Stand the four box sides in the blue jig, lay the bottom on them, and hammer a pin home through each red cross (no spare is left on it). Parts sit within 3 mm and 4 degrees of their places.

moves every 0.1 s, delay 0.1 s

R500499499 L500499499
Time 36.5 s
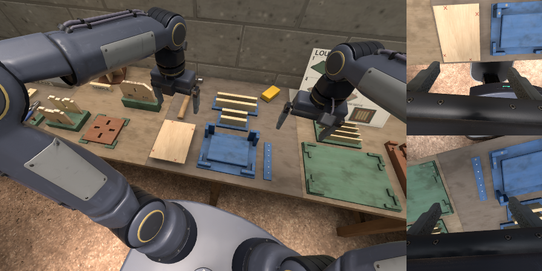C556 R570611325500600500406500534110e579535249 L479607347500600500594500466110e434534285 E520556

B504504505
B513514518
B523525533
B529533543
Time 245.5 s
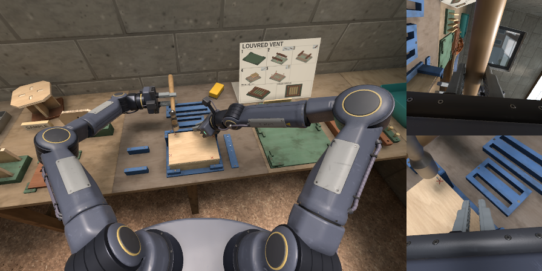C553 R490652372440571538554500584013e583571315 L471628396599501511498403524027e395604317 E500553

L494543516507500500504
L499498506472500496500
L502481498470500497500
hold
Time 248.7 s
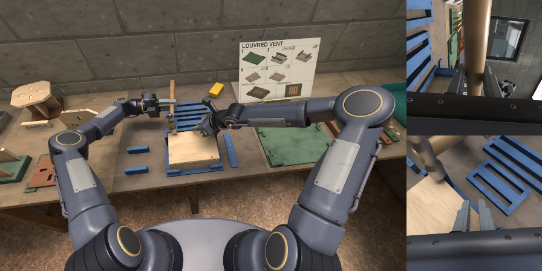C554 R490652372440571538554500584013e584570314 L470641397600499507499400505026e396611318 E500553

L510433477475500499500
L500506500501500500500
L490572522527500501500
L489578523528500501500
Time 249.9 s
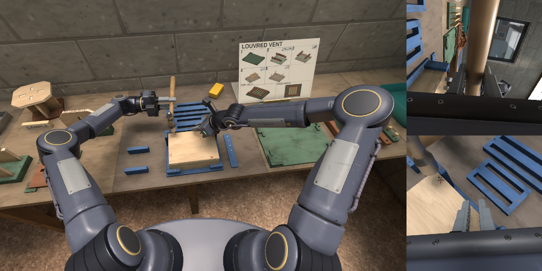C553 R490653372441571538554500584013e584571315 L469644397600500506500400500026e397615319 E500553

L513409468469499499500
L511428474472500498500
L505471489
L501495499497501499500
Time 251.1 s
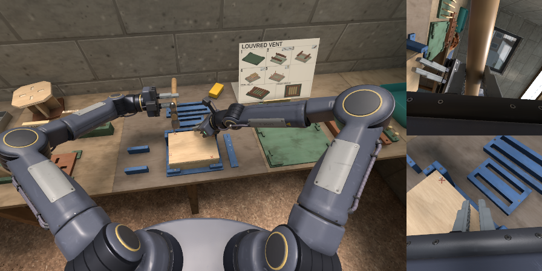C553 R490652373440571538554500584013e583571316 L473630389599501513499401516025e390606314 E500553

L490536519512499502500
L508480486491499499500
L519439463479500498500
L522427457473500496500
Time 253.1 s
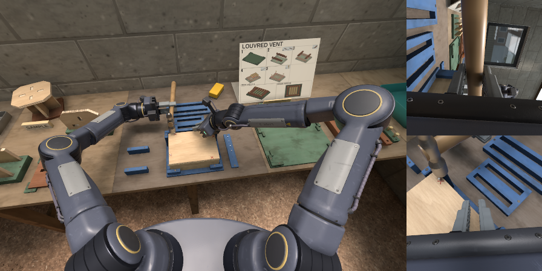C553 R490653372440571538554500584013e583571315 L470641393599500514500400505024e390608313 E500553

L520433461474500496500
L505485490493501499490
L488539523515501502500
L479569540526501503500
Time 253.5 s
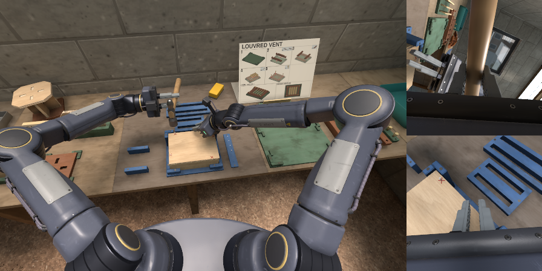C553 R490652373440571538554500584013e583571316 L474625385599501514498403524024e388601311 E500553

L480567538526500503500
L496517509507499501500
L512464478485499499500
L521432458476499498500
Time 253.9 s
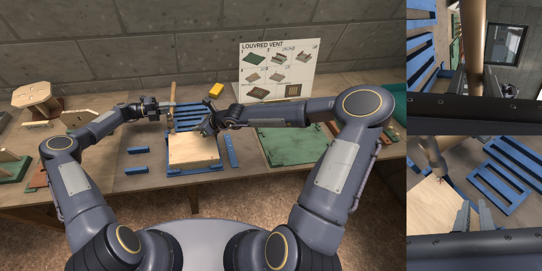C553 R490653372440571538554500584013e583571315 L470642394599500514500400504024e390609314 E500553

L521428457472500496500e485441471
L508473484489501498500e496483491
L491529518512501501500e506532515
L479568540526500503500
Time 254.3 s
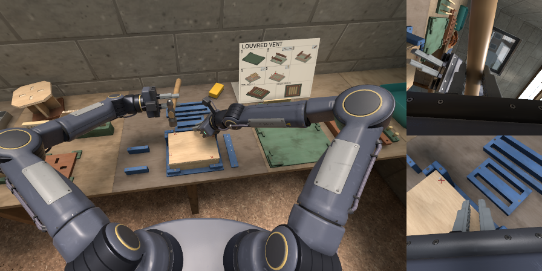C553 R490652373440571538554500584013e583571316 L475624384599501514498403526024e387601311 E500553

L479570540527500503500
L493526513510499502500
L511469481487499499500
L521434460477500498500
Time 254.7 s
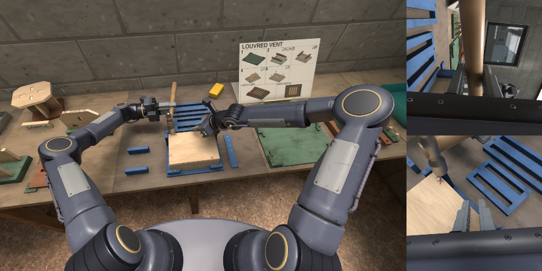C553 R490653372440571538554500584013e583571315 L470643394599500514500400504024e390611313 E500553

L522426457472500496500
L510466480487500498500
L492526514511501501500
L480566538525501502500
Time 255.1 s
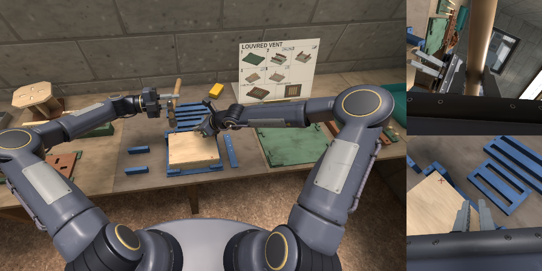C553 R490653373440571538554500584013e583571316 L475624384599502514498403526024e387600310 E500553

L478573543528500503500
L492530517512499502500
L509473483489499500500
L520434461477499498500
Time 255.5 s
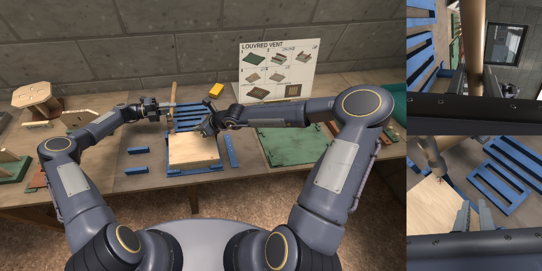C553 R490653372440571538554500584013e583571315 L470643394599500514500400502024e390611314 E500553

L523422456471500495500
L517445468478501496500
L508474485489501498500
L501494497
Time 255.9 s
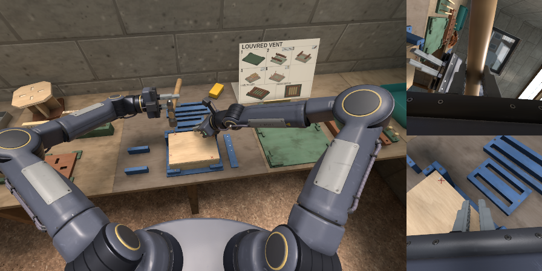C553 R490653372440571538554500584013e583571316 L477619380599501514496406534023e386591306 E500553

hold
hold
hold
L499500500501499500500
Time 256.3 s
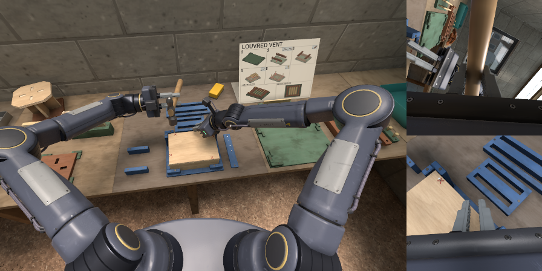C553 R490653372440571538554500584013e583571316 L477618380599501514496406534023e386591305 E500553

L497502502504498501500
L494505504509496502500
L492508505513494503500e492513495
L491510505515494503500
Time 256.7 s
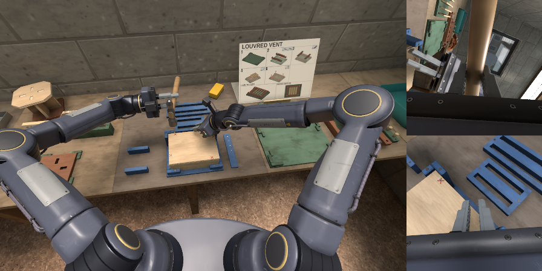C553 R490653372440571538554500584013e583571316 L475621382598501520497402521023e384594304 E500553

L492510505514494503500
L494512505511495502500
L496516502506497501500
L498519500
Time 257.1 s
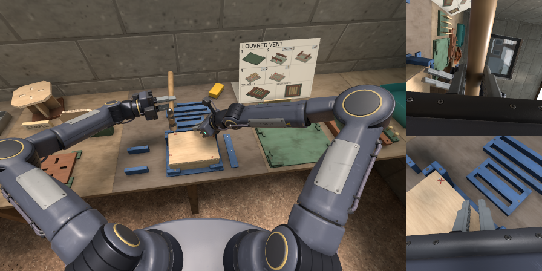C553 R490652372440571538554500584013e583571315 L472627384596500526499400504023e381601302 E500553

L500521499
L501523499
L501524499
L500521499
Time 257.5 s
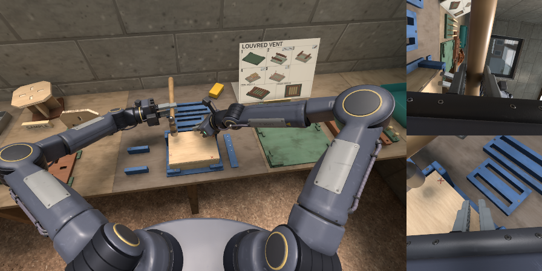C553 R490652372440571538554500584013e583571315 L472637384596500527499400504023e381607304 E500553

L501519499
L501513499
L501509499500500500510
hold
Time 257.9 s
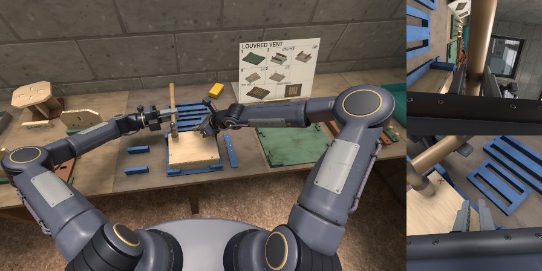C553 R490652372440571538554500584013e583571315 L472643384596500527499400504023e381612305 E500553

hold
hold
hold
hold
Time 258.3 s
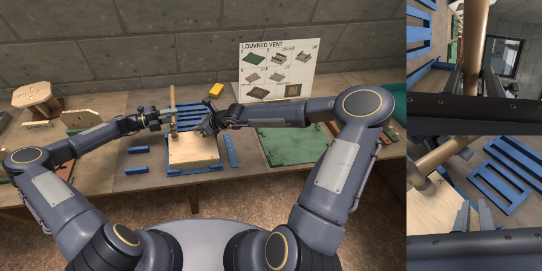C553 R490652372440571538554500584013e583571316 L472643384596500527499400504034e381612305 E500553

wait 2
L500499498
L500499493501502500500
L500498488502505500500
L500498483502507501500
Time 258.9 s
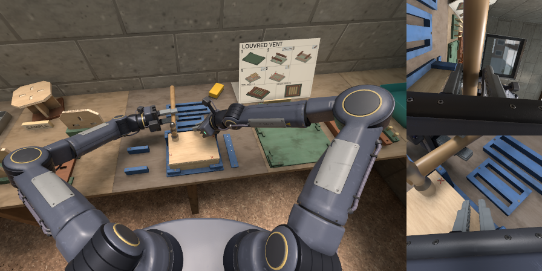C553 R490652372440571538554500584013e583571315 L471644383597500525499400503034e381612304 E500553

L499498481502508501500
L500498481502507500500
L500499485502506500500
L500499491
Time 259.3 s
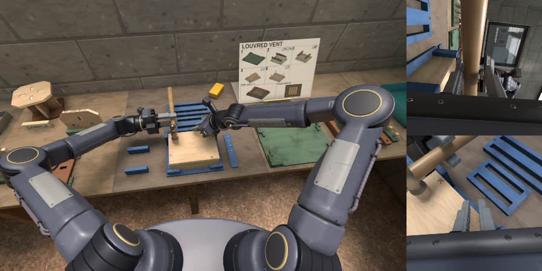C553 R490652372440571538554500584013e583571316 L471643376599500515500400501034e380610303 E500553

L500499496500501500500
hold
L501499499500500500466
hold
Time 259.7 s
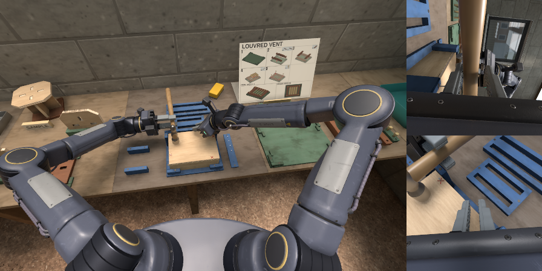C553 R490652372440571538554500584013e583571316 L471643374599500513500400500034e380610303 E500553

hold
hold
hold
hold
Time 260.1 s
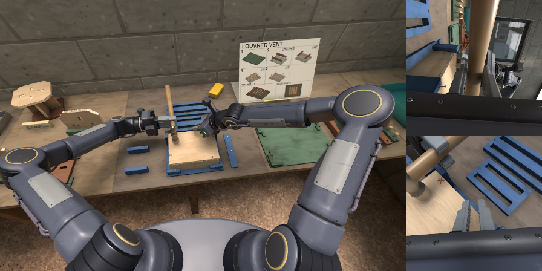C553 R490652372440571538554500584013e583571315 L471643374599500513500400500022e380610303 E500553

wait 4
L501497499
L501493499
L501487499
L501479499
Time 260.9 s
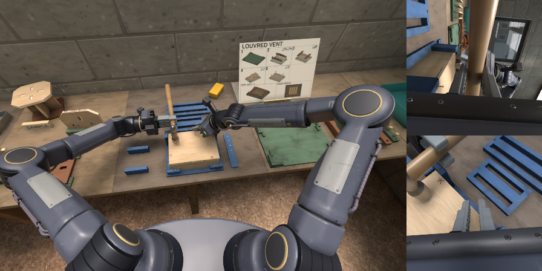C553 R490652372440571538554500584013e583571315 L471641374599500513500400500022e380609303 E500553

L501474499
L501477499
L500483499
L500490499
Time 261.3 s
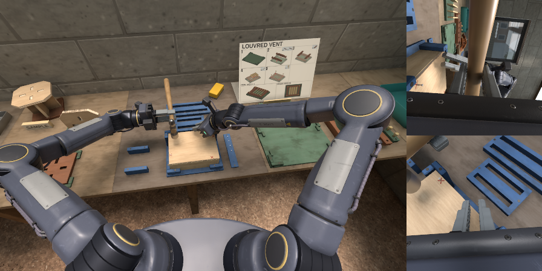C553 R490652372440571538554500584013e583571315 L471633375599500513500400500022e380603302 E500553

hold
hold
L507487494491501498500
L512475490482502496500
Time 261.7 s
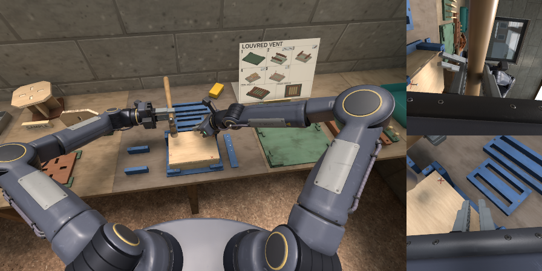C553 R490652372440571538554500584013e584571315 L472631374599500513499400504022e380601301 E500553

L515468487478503496500
L512477492482502497500
L500510512499501499500
L486546534517500501500
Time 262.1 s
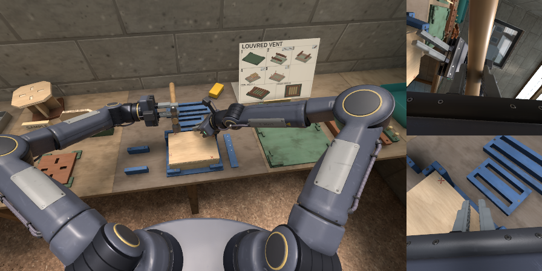C553 R490652373440571538554500584013e583571316 L475624373600499510496403524022e382596304 E500553

L478566546527500502500
L481563543526499503500
L496518511508499501500
L511468474487499501500
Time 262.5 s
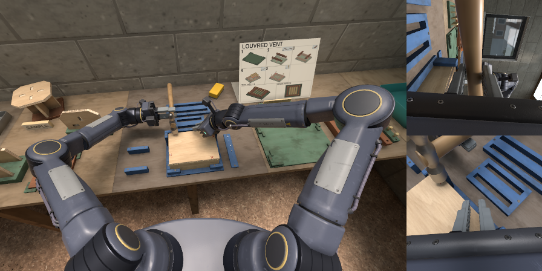C553 R490653372441571538554500584013e583571315 L469644387600497509497400498026e389615312 E500553

L521435452476500499500e478441468
L522432452474500498500
L507480485492500500500
L490531522514500501500
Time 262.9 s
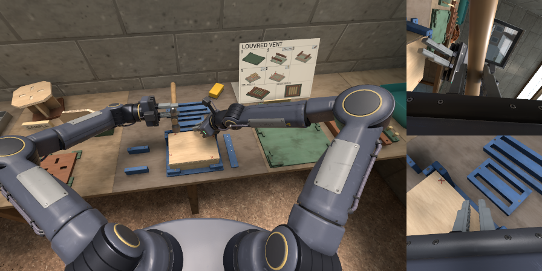C553 R490652373440571538554500584013e583571316 L475624373599499510497403525022e382596304 E500553

L479563545526500502500
L479565545527500503500
L494523514510499501500
L511472477488499500500
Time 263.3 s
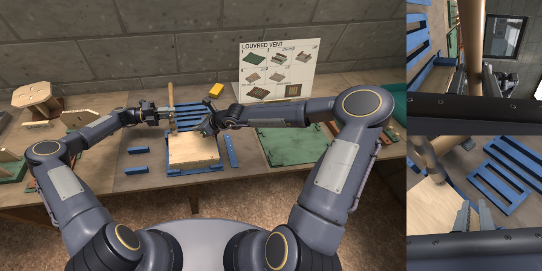C553 R490653372440571538554500584013e583571315 L469645387600497509497400498026e388616312 E500553

L520437454476500499500
L522431451473500498500
L509472480489500499500
L491528519513500502500
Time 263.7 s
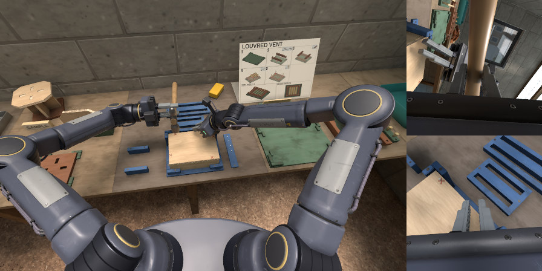C553 R490652373440571538554500584013e583571316 L475624373599499510496403525022e382596304 E500553

L479562544526500503500
L479566546528500503500
L493526517511499501500
L509477480489499500500
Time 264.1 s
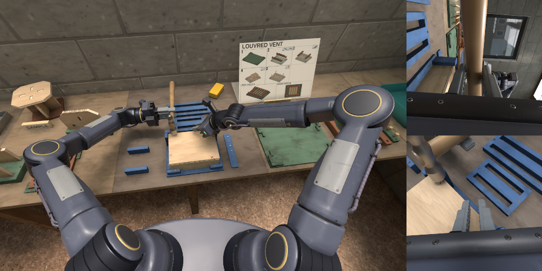C553 R490653372440571538554500584013e583571315 L469645388600497510497400497026e389616312 E500553

L520441455476500499500e479445471
L523429450473500498500e484438468
L511466476488500499500e494471485
L493523515511500502500e505524513
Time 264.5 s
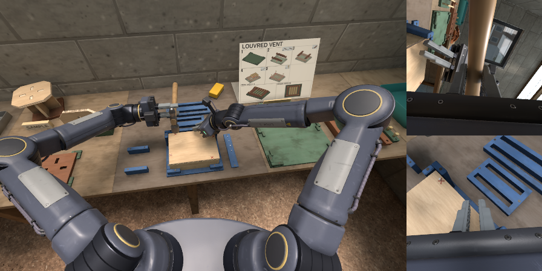C553 R490652373440571538554500584013e583571316 L475624373599499510496403525022e382596303 E500553

L480559542524500503500
L478568548528500503500
L491531521513499501500
L509480482491499500500
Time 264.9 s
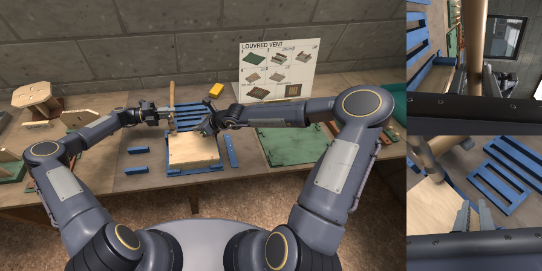C553 R490653372440571538554500584013e583571315 L469645388599497510497400496027e389617312 E500553

L519443456477500499500
L523429449472501498500
L512462473485500499500
L495516511508500501500
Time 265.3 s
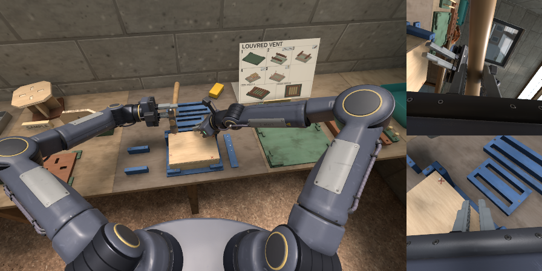C553 R490652373440571538554500584013e583571316 L475624373599499510496403526022e382596303 E500553

L481557540524500502500
L479567547528500502500
L489538526516499502500
L507484487493499501500
